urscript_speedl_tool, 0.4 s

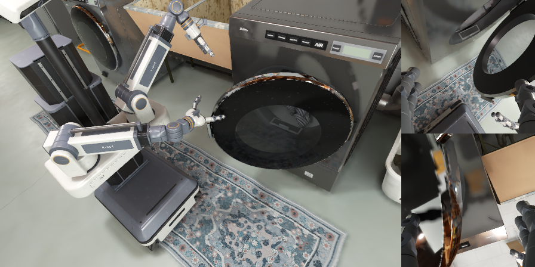R -80 758 864, 59 24 77, -71 -30 64, 126, tips 0 -76 145, 12 74 146, -12 74 146. L -60 597 1092, 49 85 -20, 20 -34 -92, 126, tips 0 75 146, 12 -74 147, -12 -74 147. Camera 1504, -12 73 68, 99 16 0

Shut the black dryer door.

speedl(in_tool([-0.020, 0.101, 0.212, -0.16, -0.08, 0.02]), a=5) # right
rq_move(0) # right
set_thumb([0.000, 0.002, -0.001]) # right
set_index([0.000, 0.000, 0.000]) # right
set_middle([0.000, 0.000, 0.000]) # right
speedl(in_tool([0.000, 0.000, 0.000, 0.00, 0.00, 0.00]), a=5) # left
rq_move(0) # left
set_thumb([0.000, 0.000, 0.000]) # left
set_index([0.000, 0.000, 0.000]) # left
set_middle([0.000, 0.000, 0.000]) # left
